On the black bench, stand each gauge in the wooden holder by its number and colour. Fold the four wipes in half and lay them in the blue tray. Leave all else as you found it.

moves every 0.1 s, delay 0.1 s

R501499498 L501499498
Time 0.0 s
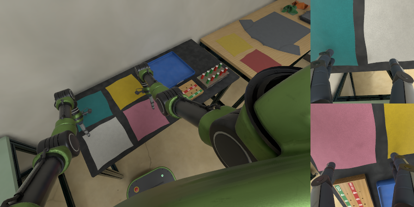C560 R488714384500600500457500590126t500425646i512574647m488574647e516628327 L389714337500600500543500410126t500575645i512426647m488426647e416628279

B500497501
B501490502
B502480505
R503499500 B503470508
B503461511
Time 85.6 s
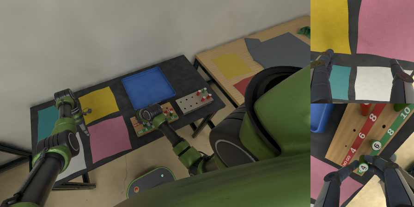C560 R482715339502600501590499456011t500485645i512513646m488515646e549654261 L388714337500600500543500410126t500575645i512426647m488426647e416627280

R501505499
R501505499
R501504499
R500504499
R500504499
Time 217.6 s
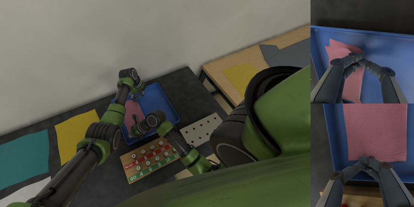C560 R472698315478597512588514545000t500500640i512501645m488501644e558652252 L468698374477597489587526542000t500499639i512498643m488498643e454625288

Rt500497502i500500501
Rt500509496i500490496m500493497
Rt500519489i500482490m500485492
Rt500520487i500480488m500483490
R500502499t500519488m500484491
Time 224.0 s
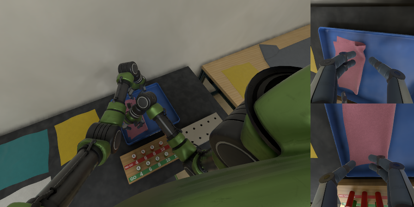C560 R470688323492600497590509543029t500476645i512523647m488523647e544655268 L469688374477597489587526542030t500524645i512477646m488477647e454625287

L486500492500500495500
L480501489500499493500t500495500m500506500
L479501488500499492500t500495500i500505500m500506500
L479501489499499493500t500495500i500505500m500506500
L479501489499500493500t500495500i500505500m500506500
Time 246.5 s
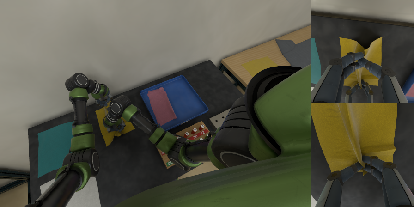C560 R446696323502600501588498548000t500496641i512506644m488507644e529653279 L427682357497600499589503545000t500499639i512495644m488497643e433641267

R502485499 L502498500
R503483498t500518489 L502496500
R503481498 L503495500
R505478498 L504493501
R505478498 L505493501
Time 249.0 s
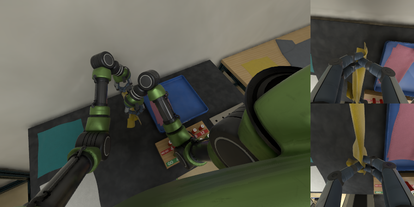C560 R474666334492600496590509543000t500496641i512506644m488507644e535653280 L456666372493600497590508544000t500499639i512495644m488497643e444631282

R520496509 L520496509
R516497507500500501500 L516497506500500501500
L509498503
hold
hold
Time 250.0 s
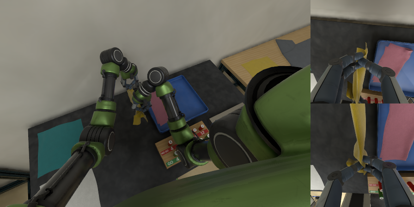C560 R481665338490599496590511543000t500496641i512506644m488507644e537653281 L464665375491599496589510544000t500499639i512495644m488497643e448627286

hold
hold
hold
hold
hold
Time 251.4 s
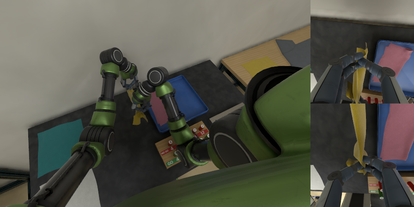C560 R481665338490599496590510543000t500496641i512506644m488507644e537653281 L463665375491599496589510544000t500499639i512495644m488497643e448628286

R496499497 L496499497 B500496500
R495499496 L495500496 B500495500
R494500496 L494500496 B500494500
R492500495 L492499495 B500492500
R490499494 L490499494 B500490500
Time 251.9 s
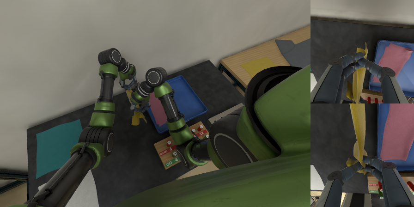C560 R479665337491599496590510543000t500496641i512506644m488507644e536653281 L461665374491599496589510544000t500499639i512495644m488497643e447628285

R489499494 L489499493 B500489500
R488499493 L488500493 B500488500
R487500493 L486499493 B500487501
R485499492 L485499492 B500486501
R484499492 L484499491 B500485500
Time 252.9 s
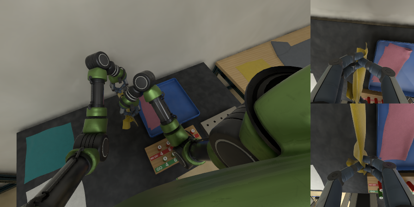C560 R467664331491599496590510543000t500496641i512506644m488507644e533653281 L449664369491599496589510544000t500499639i512495644m488497643e441632280

R481500491 L481500490 B500483501
R481499490 L481499490 B500482500
R481499490 L481499490 B500483500
R482499490 L481499490 B500482500
R483500490 L482499490 B500483500
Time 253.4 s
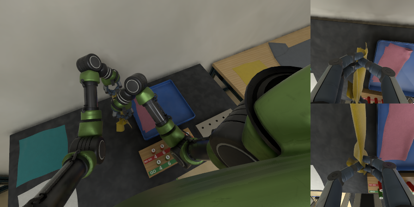C560 R459664327491599496590510543000t500496641i512506644m488507644e531653281 L441664365491599495589510543000t500499639i512495644m488497643e438634278

R483500491 L482499490 B499483500
R483499491 L484499491 B500485500
R484499491 L484499491 B500485501
R484499491 L485500492 B500486501
R485500492 L485500493 B499487500
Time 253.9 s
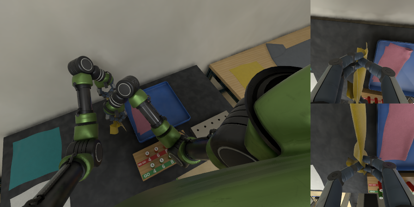C560 R452664324491599496590510543000t500496641i512506644m488507644e528652282 L434664361491599495590510543000t500499639i512495644m488497643e435636275

R488499493 L487499493 B500488500
R489499493 L489499493 B500489500
R490499494 L490499494 B500491500
R491500495 L491500495 B500492500
R493500495 L492499495 B500493500
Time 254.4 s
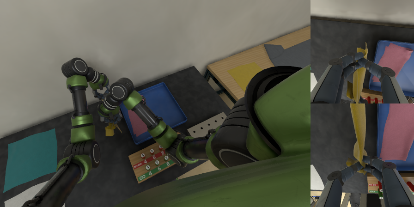C560 R446664321491599496590510543000t500496641i512506644m488507644e526652282 L428665359491599495589510543000t500499639i512495644m488497643e433637274

R494499496 L494499496 B500495500
R497499497 L497499497 B500497500
R498499498 L498499498
hold
hold
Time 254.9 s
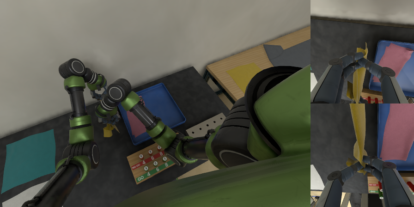C560 R444664320491599496590510543000t500496641i512506644m488507644e525651283 L426665358491599495589510543000t500499639i512495644m488497643e433637273

hold
hold
hold
hold
R501500499 L501500499
R504502498 L504502498
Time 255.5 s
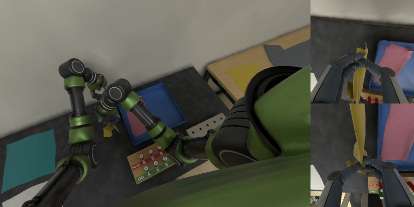C560 R444664320491599496590510543000t500496641i512506644m488507644e525651283 L426665358491599495589510543000t500499639i512495644m488497643e433637273

R507504496 L507504496
R513508494 L513507494500500501500
R517510493500500501500 L517510493
R519512493499500501500 L520513493
R520513493 L520513493500501501500
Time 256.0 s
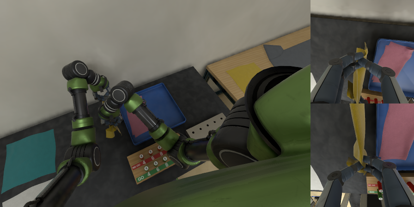C560 R448667319490599496590511543000t500496641i512506644m488507644e529652280 L430667357490599495589511543000t500499639i512495644m488497643e435639271

R520514495499500501500 L521513495
R520514498 L521514498500501501500
R520514501500500501500 L520514501499500501500
R519514503500500501500 L520514504
R519514506499500502500 L519513506499500502500
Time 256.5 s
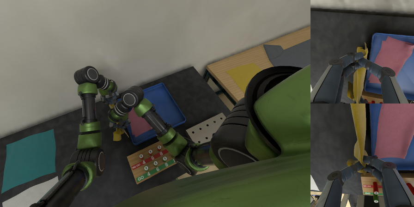C560 R456673318489599495590513543000t500496641i512506644m488507644e537654275 L438673355489599495590512542000t500499639i512495644m488497643e439641269

R519514507 L519513507
R519513509 L519512508500500502500
R519513508500500501500 L519512508
R518512509500500502500 L518511508500500502500
R517511508499500502500 L517511508
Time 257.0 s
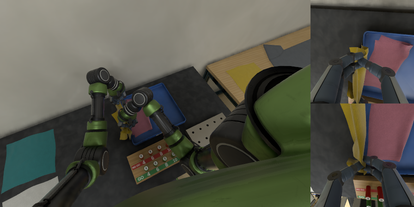C560 R464679321487599493589515543000t500496641i512506644m488507644e541655271 L446679359486599493589515542000t500499639i512495644m488497643e442640270

R516510508499500502500 L515510508499500502500
R515510508 L515510508
R515510508499500501500 L515509508499500502500
R515510508499500501500 L516510508
R516510508499500502500 L516510508500500502500
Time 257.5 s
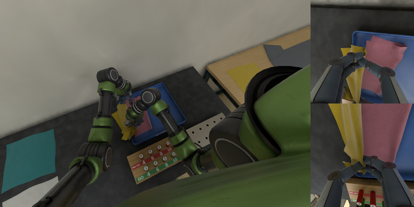C560 R471684325484598492589518542000t500496641i512506644m488507644e543655269 L453684363484598492589518542000t500499639i512495644m488497643e445638274

R516509508 L516509508500500502500
R516509508500500502500 L516508508500500502500
R516509508500500502500i500483491 L516508508499500502500
R515509507 L515508508
R514508507499500501500 L514507507500500501500
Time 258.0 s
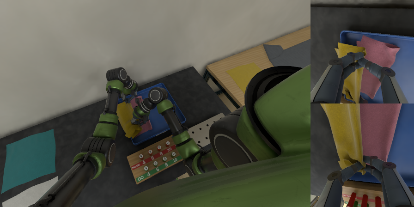C560 R478688329481598491588521542000t500497641i512506644m488507644e544655267 L460688367481598491588521542000t500499639i512495644m488497643e449634278

R513506507 L513507506500500501500
R512505507499500501500 L512505506
R512505506 L512505506500500501500
R512505506500500501500 L512504506
R512504506 L512504506500500501500
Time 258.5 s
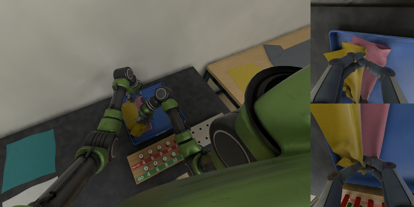C560 R483691332479597489588524542000t500496641i512506644m488507644e544655267 L465691370479597490588523542000t500499639i512495644m488497643e452631282

R512504506 L512504506
R512504506500500501500 L512504506
R512505506 L512504505500500501500
R512505506 L512504506
R512504506 L512504506
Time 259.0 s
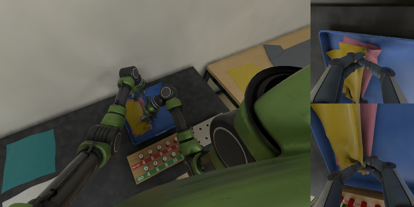C560 R489693336477597489587525542000t500497641i512506644m488507644e544655267 L471693373478597489587525542000t500499639i512495644m488497643e455626286

R510503505499500500500 L510503505
R508502503 L508502503500500500500
R504501501
hold
R500500499
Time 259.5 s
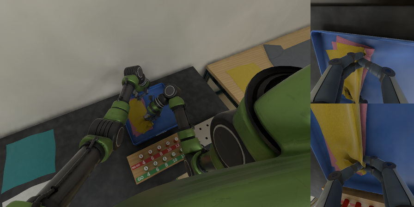C560 R493695338477597488587526542000t500497641i512506644m488507644e543655268 L475695375477597489587526542000t500499639i512495644m488497643e457622290

hold
hold
B500496500
B500485500
B500470500
R503500500500500501500 B500458500
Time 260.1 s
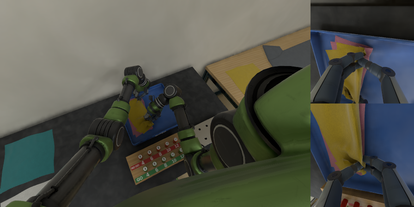C560 R494695339478597489587525542000t500496641i512506644m488507644e545655269 L476695376478597489587525542000t500499639i512495644m488497643e458622290

B500451499
L505500501 B500452499
L501500499500500501500 B500459500
B500473500
L494498496
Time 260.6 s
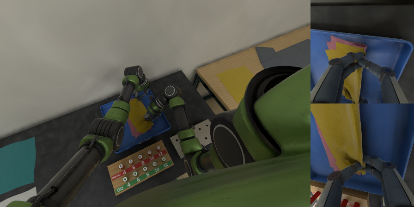C560 R491695337476596488587527541000t500497641i512506644m488507644e539655266 L474695375476596489587526542000t500499639i512495644m488497643e453622288

hold
hold
hold
hold
hold
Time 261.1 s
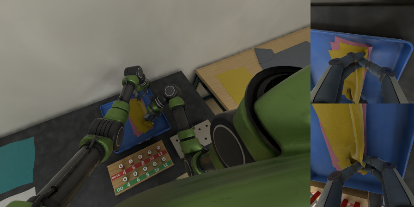C560 R493695338477597489587526542000t500496641i512506644m488507644e545655269 L476695376477597489587526542000t500499639i512495644m488497643e459622291

hold
hold
hold
hold
hold
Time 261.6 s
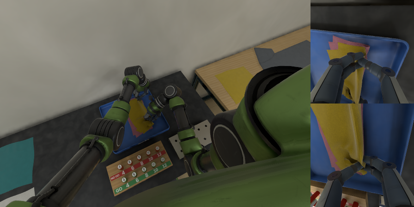C560 R493695338477597489587526542000t500496641i512506644m488507644e544655268 L475695375476597489587526542000t500499639i512495644m488497643e457622290

hold
hold
R502499499501500499500 L501499499501500499500
R504498500502500497500 L502498499502500497500
R507498501503500494500 L504498499503500494500
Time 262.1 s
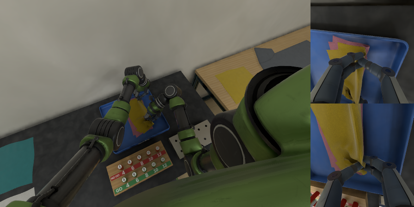C560 R493695338477597489587525542000t500496641i512506644m488507644e543655268 L475695375477597489587525542000t500499639i512495644m488497643e457622290

R510498502504500492500 L507498500503500492500
R512498502504500491500 L508498500504500491500
R512498502504500491500 L509497501504500491500
R512497503504500492500 L509498500504500491500
R512497503504500492500 L509497501504500491500
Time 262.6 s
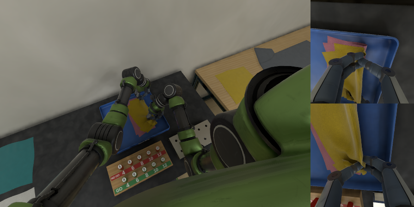C560 R498695339488599494589513543000t500496641i512506644m488507644e544655268 L479695376488599494589513543000t500499639i512494644m488497643e456625287

R512497502504500491500 L508497501504500491500
R511496502504500491500 L507496500504500492500
R506491500503500493500 L503491498503500494500
R501486498 L499485497
R496481497 L496481497
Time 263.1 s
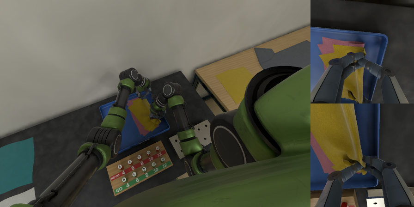C560 R503693341500600499590501543000t500496641i512506644m488507644e544655268 L482693377499600500590501543000t500499639i512494644m488497643e454628284

R495480496 L495480496
R494480497 L494480496
R493481496 L493480496
R491481495 L492481496
R489481494 L491481495
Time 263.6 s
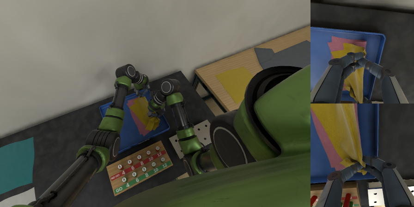C560 R500685340500600500590500543000t500496641i512506644m488507644e543655269 L480684376500600500590500543000t500499639i512494644m488497643e453630282

R486481493 L489481494
R484481492 L487481493
R483482491 L486482493
R482482491 L486483493
R482483491 L486483493
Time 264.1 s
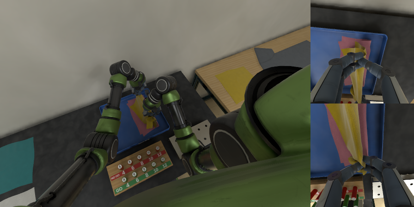C560 R494677337500600500590500543000t500496641i512506644m488507644e542655271 L475677374500600500590500543000t500499639i512494644m488497643e451632281

R481482491 L485483492
R481482491 L484482492
R481481491 L483481492
R481480492 L482480492
R480480492 L481479492
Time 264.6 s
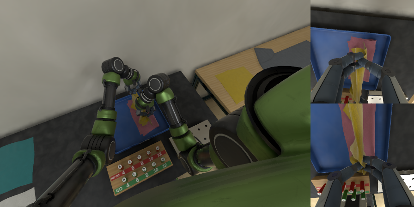C560 R487669334500600500590500543000t500496641i512506644m488507644e540654275 L468670371500600500590500543000t500499639i512494644m488497643e448633279

R479481491 L480480492
R478483490 L478482491
R475485489 L474485489
R471489487500500501500 L471489487
R468491486 L468491486
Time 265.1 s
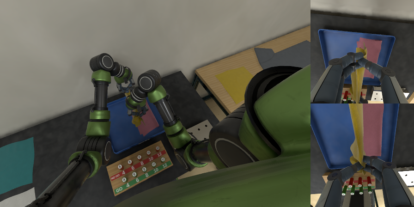C560 R477662330501600500590500543000t500496641i512506644m488507644e536654279 L459662368500600500590500543000t500499639i512494644m488497643e444634278

R468493485 L468493485
R473494487 L472494487
R479496490 L479496490
R488498493 L488498494
hold
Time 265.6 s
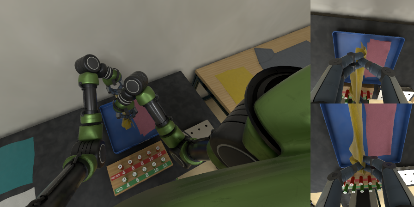C560 R466660325500600500590500543000t500496641i512506644m488507644e531653281 L448660363500600500590500543000t500499639i512494644m488497643e440636275

hold
hold
hold
hold
R500499499
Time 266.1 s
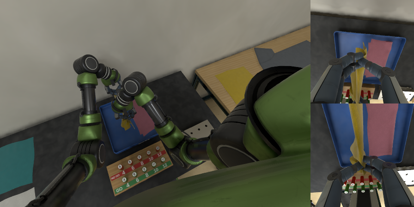C560 R465660325500600500590501543000t500496641i512506644m488507644e530653281 L447660362500600500590500543000t500499639i512494644m488497643e439636275

L501499499
hold
hold
hold
hold
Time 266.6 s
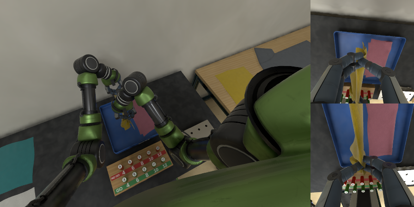C560 R465660325500600500590501543000t500496641i512506644m488507644e530653281 L447660362500600500590500543000t500499639i512494644m488497643e439636275

hold
hold
hold
hold
B500502500
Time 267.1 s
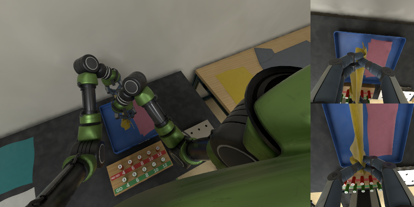C560 R465660325500600500590501543000t500496641i512506644m488507644e530653281 L447660362500600500590500543000t500499639i512494644m488497643e439636275

B500508500
B500519500
B500531500
R496499497501500499500 B501542500
B501551500
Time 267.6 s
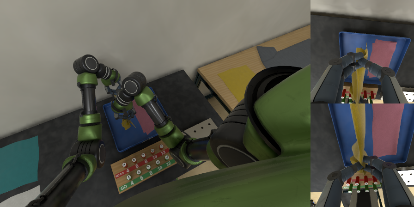C560 R463660324499600499590501543000t500496641i512506644m488507644e530653281 L446660362499600500590501543000t500499639i512494644m488497643e439636275

B501559499
B501565499
B501568499
B500569500
B500568500
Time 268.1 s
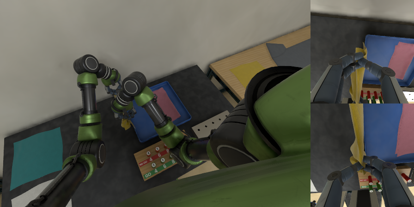C560 R465659325500600500590500543000t500496641i512506644m488507644e534653283 L447660362500600500590500543000t500499639i512494644m488497643e442636277

B501566500
B501561500
B501555500
B501546500
B501536499
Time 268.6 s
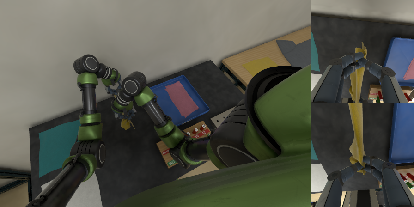C560 R465659325500600500590500543000t500496641i512506644m488507644e534653283 L447660363500600500590500543000t500499639i512494644m488497643e443636277

B500525500
R504500500 B500513500
hold
hold
hold
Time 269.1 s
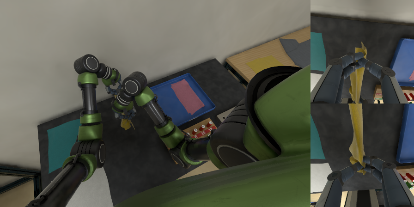C560 R465660325500600500590500543000t500496641i512506644m488507644e531653282 L447660363500600500590500543000t500499639i512494644m488497643e440636276

hold
hold
hold
hold
hold
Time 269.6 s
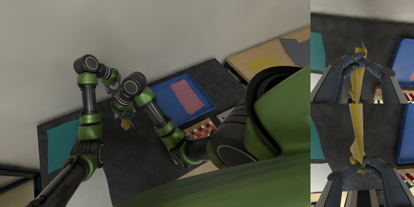C560 R465660325500600500590500543000t500496641i512506644m488507644e531653282 L447660363500600500590500543000t500499639i512494644m488497643e439636275

hold
hold
hold
hold
hold
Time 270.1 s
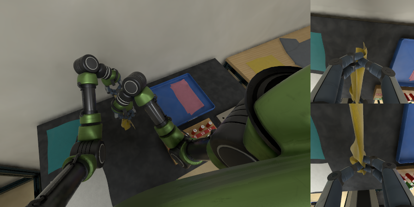C560 R465660325500600500590500543000t500496641i512506644m488507644e530653281 L447660362500600500590500543000t500499639i512494644m488497643e439636275

hold
hold
hold
hold
hold
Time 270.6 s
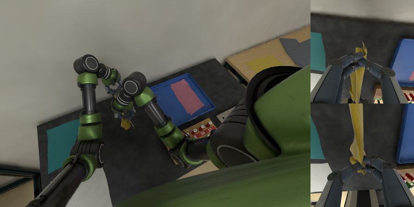C560 R465660325500600500590500543000t500496641i512506644m488507644e530653281 L447660362500600500590500543000t500499639i512494644m488497643e439636275

hold
hold
hold
hold
hold
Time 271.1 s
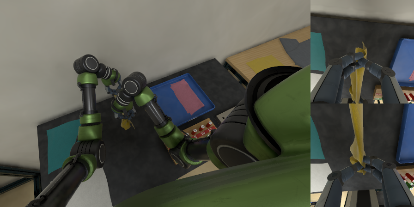C560 R465660325500600500590500543000t500496641i512506644m488507644e530653281 L447660362500600500590500543000t500499639i512494644m488497643e439636275

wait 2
R501503499 L501502499
R502507500 L501506499
R503514500 L502511500
R504518500 L503514500
R504521500 L504516501
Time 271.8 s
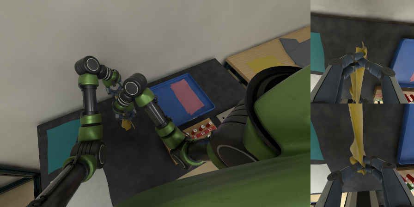C560 R465663325500600500590500543000t500496641i512506644m488507644e532653281 L447662363500600500590500543000t500499639i512494644m488497643e439637275

R504521501 L504516501
R505520502 L505516501
R506519502 L506516501
R508517502 L507515502501500500500
R509515503 L508514503
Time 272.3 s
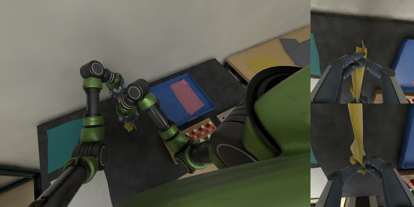C560 R467672326500600500590500543000t500496641i512506644m488507644e535654277 L449669364500600500590500543000t500499639i512494644m488497643e440638273

R510513503 L510513503
R510512504 L511511504
R511511504 L511510504
R512510505 L511509505
R513508505 L513508505
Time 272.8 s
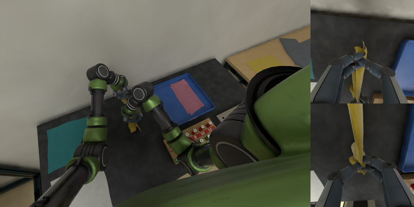C560 R471677328500600500590500543000t500496641i512506644m488507644e538654274 L453675366500600500590500543000t500499639i512494644m488497643e442638273

R513507505 L514507505
R514505506 L515505506
R514504505 L514504505
R513503505 L512502505
R510502503 L509502503
